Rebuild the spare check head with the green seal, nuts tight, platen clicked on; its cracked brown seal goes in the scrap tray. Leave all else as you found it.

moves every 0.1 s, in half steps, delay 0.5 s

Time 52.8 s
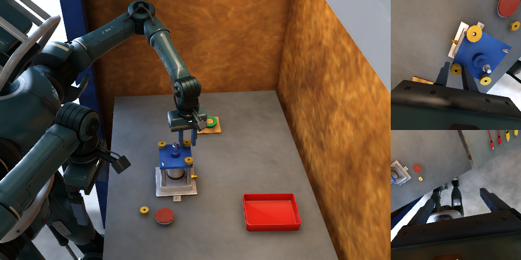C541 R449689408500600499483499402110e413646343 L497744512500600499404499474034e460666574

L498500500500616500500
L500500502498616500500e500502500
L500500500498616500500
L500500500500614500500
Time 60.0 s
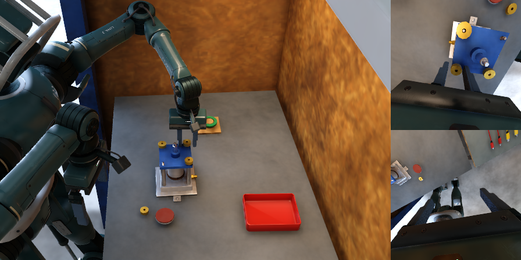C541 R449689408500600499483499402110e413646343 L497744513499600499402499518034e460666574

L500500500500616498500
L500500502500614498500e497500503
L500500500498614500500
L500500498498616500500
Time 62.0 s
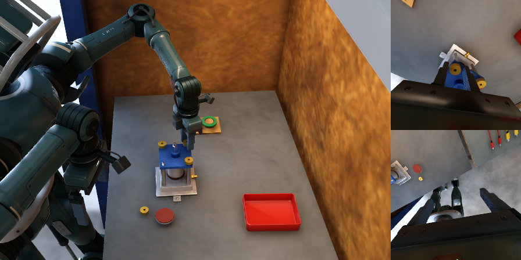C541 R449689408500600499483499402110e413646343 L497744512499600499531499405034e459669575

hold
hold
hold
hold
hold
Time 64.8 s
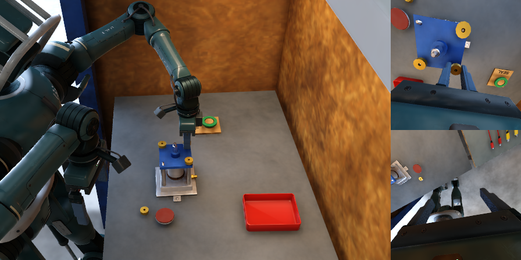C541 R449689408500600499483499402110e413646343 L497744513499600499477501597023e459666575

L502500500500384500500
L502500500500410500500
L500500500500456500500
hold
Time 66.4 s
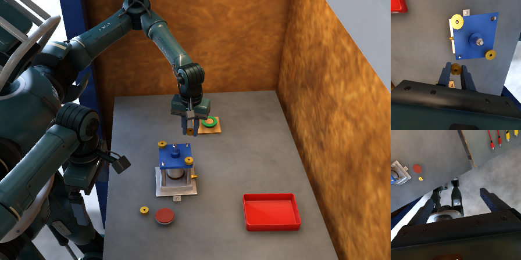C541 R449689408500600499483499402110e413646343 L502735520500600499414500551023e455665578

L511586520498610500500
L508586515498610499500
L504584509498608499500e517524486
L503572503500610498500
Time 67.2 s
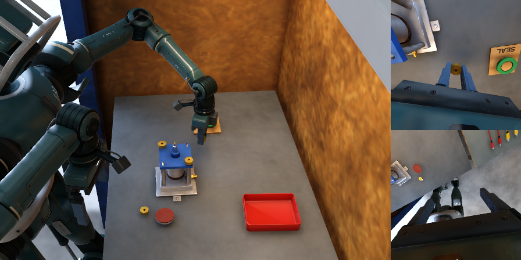C541 R449689408500600499483499402110e413646343 L510763534499600499547501588023e458676577

hold
hold
hold
L500502500500500500511
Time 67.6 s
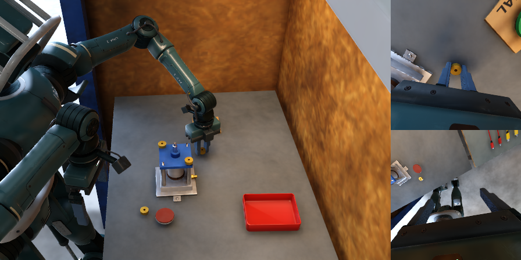C541 R449689408500600499483499402110e413646343 L510775534499600500589501545023e461680575

hold
hold
hold
hold
hold
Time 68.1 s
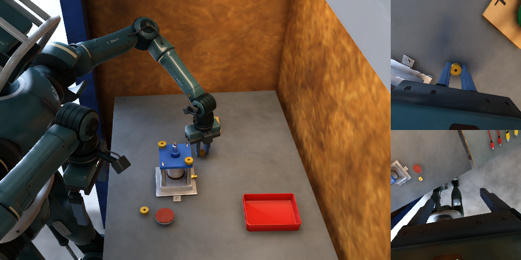C541 R449689408500600499483499402110e413646343 L510775534499600500591501542023e461681575

L500470500498524500505
L500438500498550500500
L498416499500578500500
L495410495500598500500e479466517
L489406490498608500500e479464515
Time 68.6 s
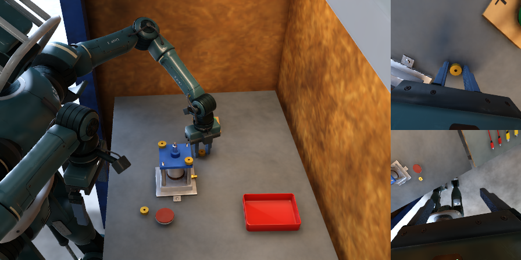C541 R449689408500600499483499402110e413646343 L510776534499600500591501542034e461681575

L485408487498608500500
L476410485500608502500
L470414478500610502500
L458424469500610500500
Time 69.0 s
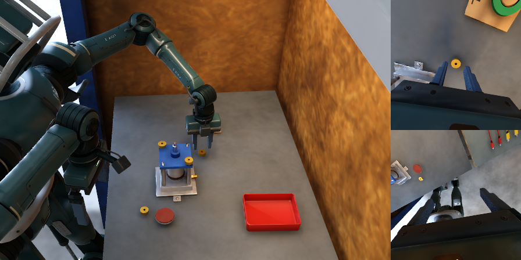C541 R449689408500600499483499401110e413646343 L509759534500600500599500489039e456675579

L445436459498610500500e485482508
L436458453500608500500e491484504
L428482449500608500500e498494500
L426508447500610502500e505500497
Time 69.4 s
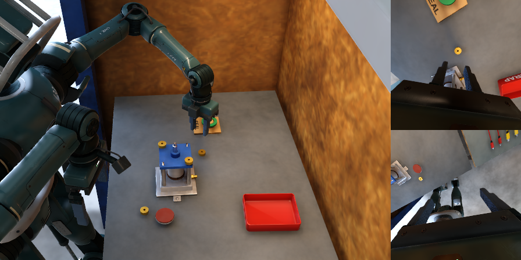C541 R449689408500600499483499402110e413646343 L505742531500600499569500427039e452670582

L428528449500608502500e514502491
L441544458499608502500e518508488
L458552469498602500500e518512488
L477552483498566500500
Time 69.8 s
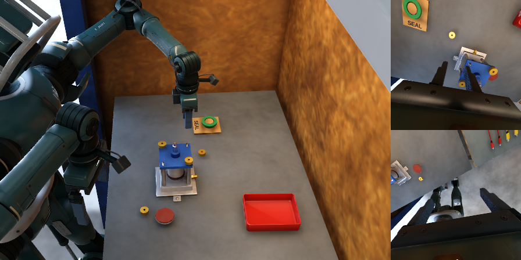C541 R449689408500600499483499402110e413646343 L493730522500600500494500400039e449667584

L492544494500526500500
L498526500500506500500
hold
L500500500
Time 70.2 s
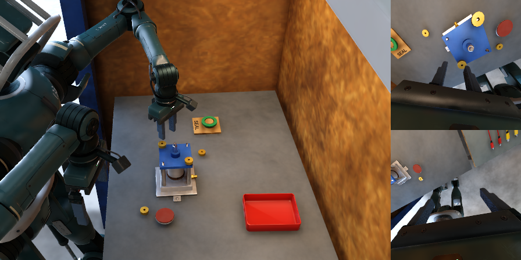C541 R449689408500600499483499402110e413646343 L478739512500600500418500442039e453668581

hold
hold
L502500500500500500461
L504500499
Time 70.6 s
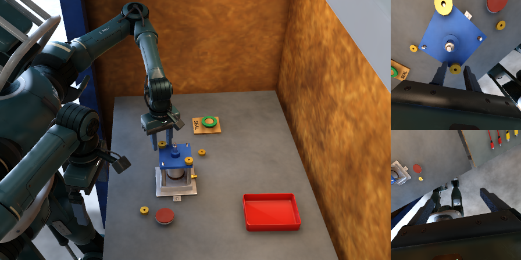C541 R449689408500600499483499402110e413646343 L477745511500600500412499453039e454671581

hold
hold
hold
L500500500500454500500
L500500500500408500500
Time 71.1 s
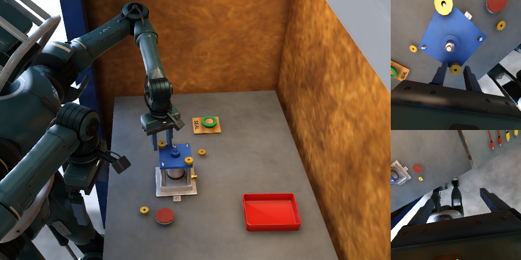C541 R449689408500600499483499402110e413646343 L477745511500600499412499453031e454670580

L500500500500388500500e500500500
L500500500500388500500
L500500500500388500500
L500500498500388500500e501498498
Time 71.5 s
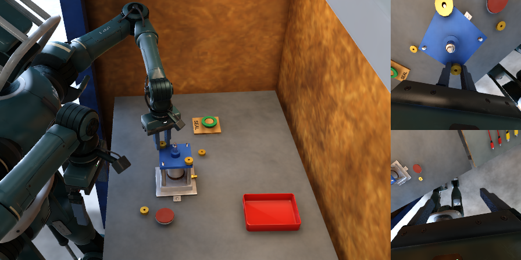C541 R449689408500600499483499402110e413646343 L477745511500600499414499450023e454671580

L500500498500388500500
L500500498500388502500
L500500498500388502500e503498495
L500500498500388500500
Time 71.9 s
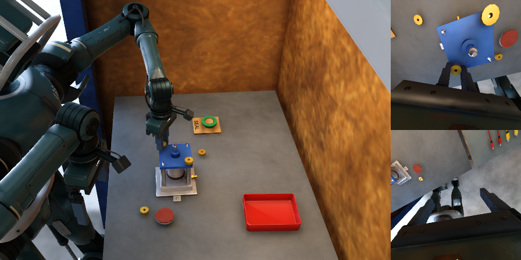C541 R449689408500600499483499402110e413646343 L477745511500600499488499401023e454671581

L501500496500388500500
L501500496500386500500
L501500496500386500500e502496500
L501500496500388500500
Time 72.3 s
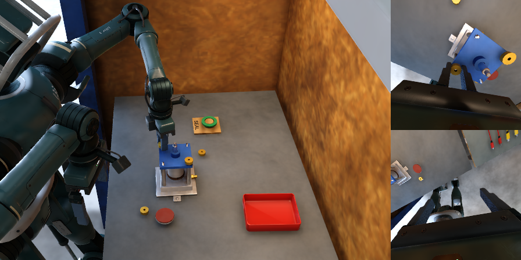C541 R449689408500600499483499402110e413646343 L477745511499600499557500418023e454671581

L501500496500388500500
L503500495500388500500
L503500495500388500500e503496497
L503500497500388500500
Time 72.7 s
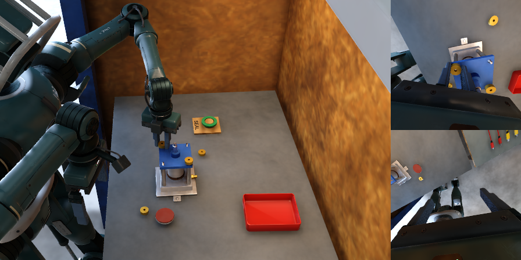C541 R449689408500600499483499402110e413646343 L477745511500600499599500487023e454671581

L503502497500388500500
L503502497500388500500e502500500
L503502497500388500500
L503502497500386500500
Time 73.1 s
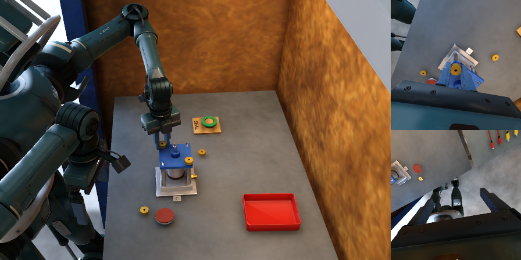C541 R449689408500600499483499402110e413646343 L477745511499600499576501564023e454672581

L504502499500386500500e501500498
L504502499500388500500
L504502499500388500500
L504502499500388502500e502498500
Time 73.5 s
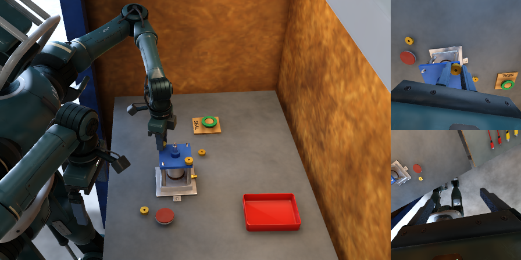C541 R449688408500600499483499402110e413646343 L477745511499600499504501600023e454672581

L504502499500386502500
L504502499502394501500
L502502501502434500500
L502502501500476500500
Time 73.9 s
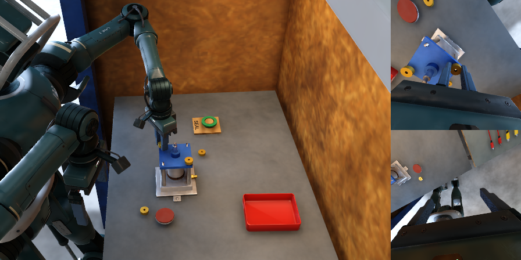C541 R449689407500600499483499402110e413646343 L477744511500600499429500570023e454672581

hold
L502502500500500500500
hold
hold
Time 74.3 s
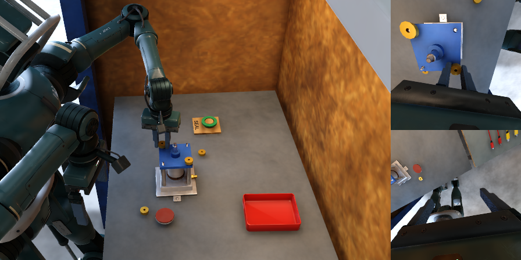C541 R449689408500600499483499402110e413646343 L477744511500600499400500498023e454672581

L502502500500500500511
hold
L502500501
hold
L500498500500510500500
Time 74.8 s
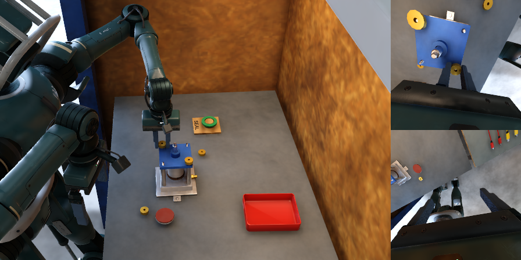C541 R449689408500600499483499402110e413646343 L477744511499600499400499495023e454672581

L500500500500548500500
L500500500500590500500e501494498
L500500500500610500500
L500500498500616500500
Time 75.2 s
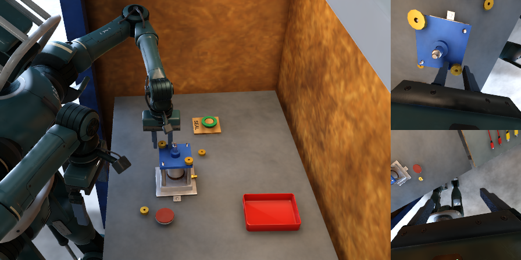C541 R449689408500600499483499402110e413646343 L478745511499600499400499495034e454672581

L500502500500616500500
L500500500498616500500e498496500
L500500500498616500500
L500498500500616500500
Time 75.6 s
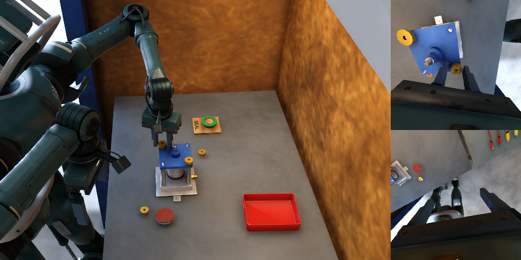C541 R449689408500600499483499402110e413646343 L477744511499600500418500558034e454672581

L500500500500616500500e500496502
L500500500500616500500
L500500500500616500500
L500500500498614500500
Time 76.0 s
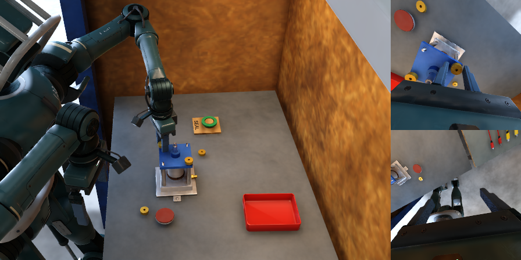C541 R449689408500600499483499402110e413646343 L477745511499600499480501598034e454672581

L500500500498614500500e498496500
L500500500500616500500
L500500500500616500500
L500500500498616500500e498496500
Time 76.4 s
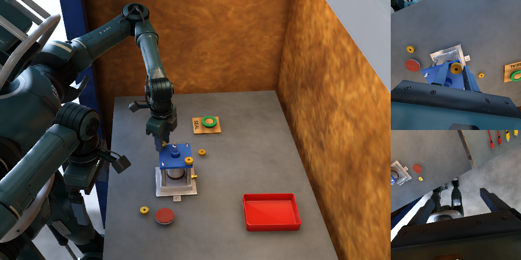C541 R449689408500600499483499402110e413646343 L477744511499600500569501572034e454671580

L500500500498616500500
L500500500500616500500
L500500500500616500500
L500500500500614500500e501498498
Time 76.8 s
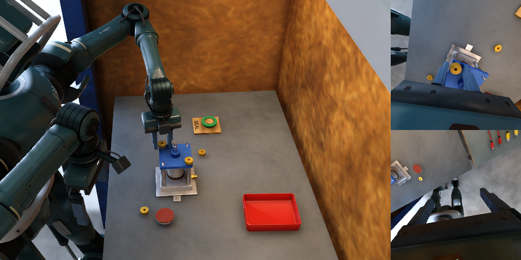C541 R449689408500600499483499402110e413646343 L477744511499600500600501495034e454671580

L500500500500614500500
L500500500498608500500
L500500500498568500500
L500500500500526500500
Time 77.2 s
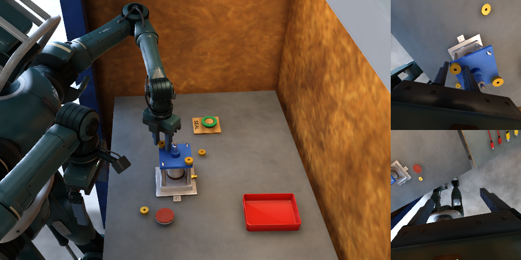C541 R449689408500600499483499402110e413646343 L477744511499600500562500421034e454671580

L500500500
hold
L500500500500498500466
hold
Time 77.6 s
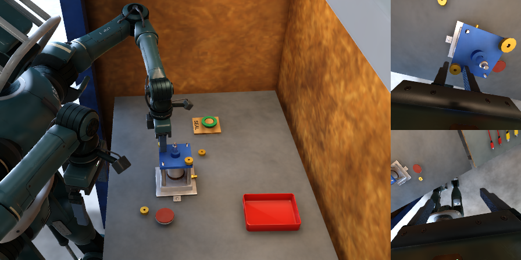C541 R449689408500600499483499402110e413646343 L477744511499600499506499400034e454671581

hold
hold
L501500498500492500500
L501500498500452500500e502494500
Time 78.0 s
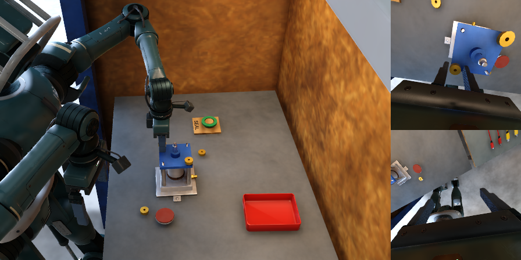C541 R449689408500600499483499402110e413646343 L477744511499600500504500400025e454671580

L501500498500410500500
L501500498500390500500
L501500498500384500500e499498502
L501500498500382500500
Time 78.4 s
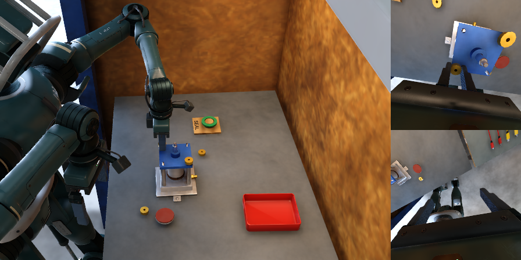C541 R449689408500600499483499402110e413646343 L477744511499600500506500400023e454671580

L501500498502384500500
L501500498502384500500e502498500
L501500498500384500500
L501500498500384500500
